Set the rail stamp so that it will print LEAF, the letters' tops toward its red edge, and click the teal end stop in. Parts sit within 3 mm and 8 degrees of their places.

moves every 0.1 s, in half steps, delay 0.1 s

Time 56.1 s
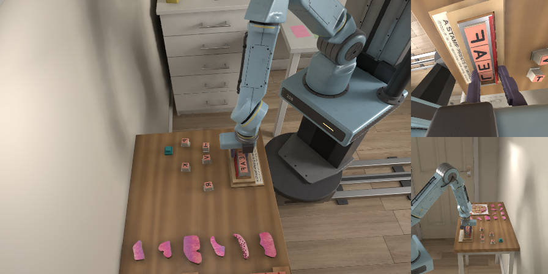C552 R525690380500600501400500494031e543571420

R477472505500516500496
R452482508500534500500
R430494511500550500500
R406500513500568500500
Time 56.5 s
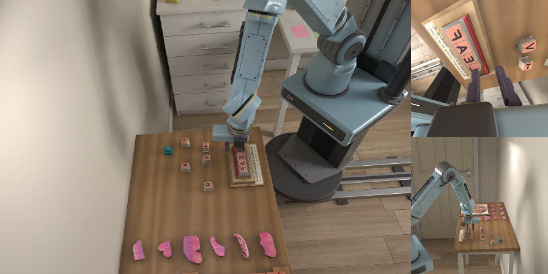C552 R518685382499600500401499513027e544569424

R385500518500582500500
R378502520500586500500
R374500519499590502500
R374500519499590502500
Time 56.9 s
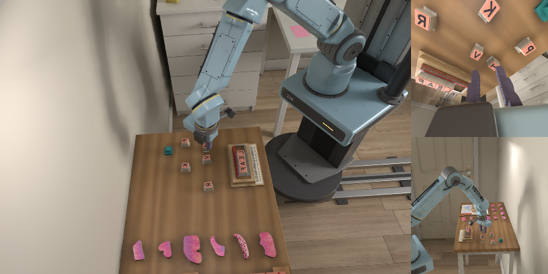C552 R493685385500600500428499569027e536575424

R383500518500584500500
R399504515500572500500
R417510513499558502500
R446520508499538502500
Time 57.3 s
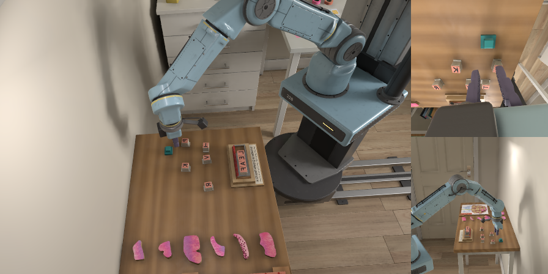C552 R469685389500600500479500598027e528587422

R468524506500522500500
R484520503502510501500
R496514501
R501506498500500500500
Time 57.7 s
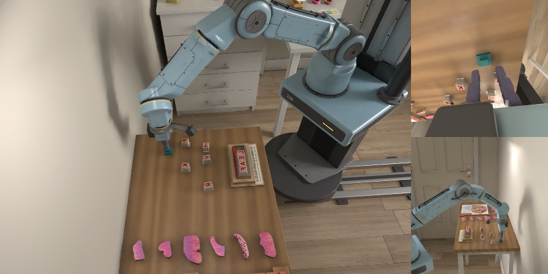C552 R462690390499600501494499600027e524594420

R502502501
hold
hold
hold
R500510500
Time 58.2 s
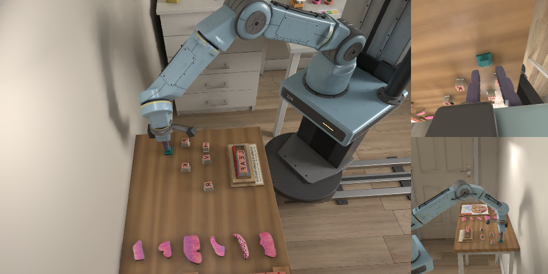C552 R463690390500600501494499600027e524595420

R500522500
R498530499
R498530499
R500524500
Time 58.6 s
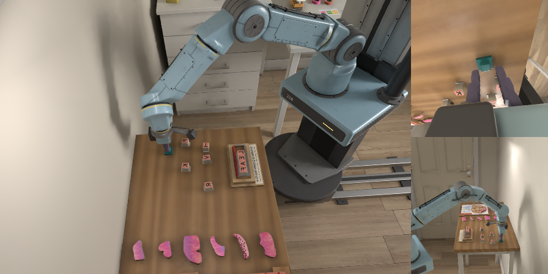C552 R462694389500600500494499600027e523597420

R501516503
R501508503
R499504502
hold
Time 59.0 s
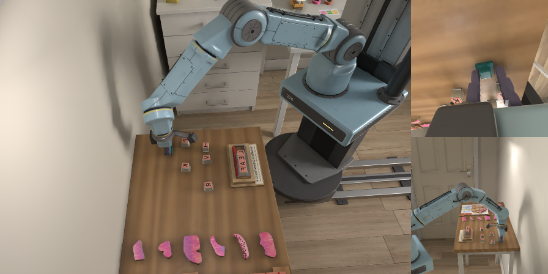C552 R463698390500600500494500600027e522599419

R500500500498500499473
hold
hold
hold
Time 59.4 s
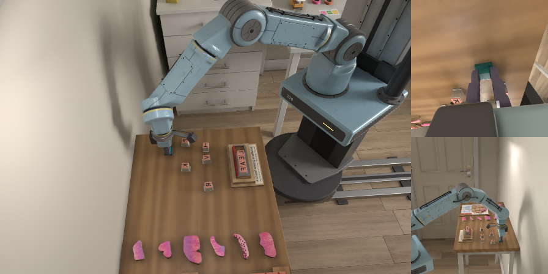C552 R462698390500600500494500600017e521600420

hold
hold
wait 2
R504484501500498500500
R508466501500494500500
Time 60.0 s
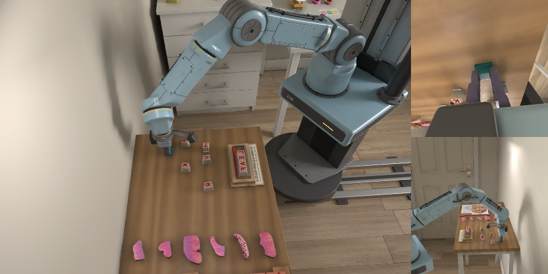C552 R463697390500600500494500600017e522598420

R524444498500482500500
R546432497500468500500e533432520
R572444496500450500500e538426524
R593470495500434500500e541432521
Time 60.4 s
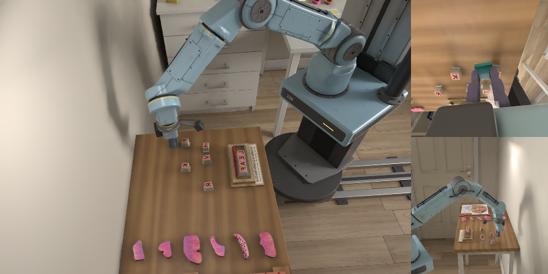C552 R470686390499600499476500597017e526589423

R612488491500418500500e542438519
R622496492500412500500e541446517
R625500494500410500500e540450514
R622500492500412500500e537458509
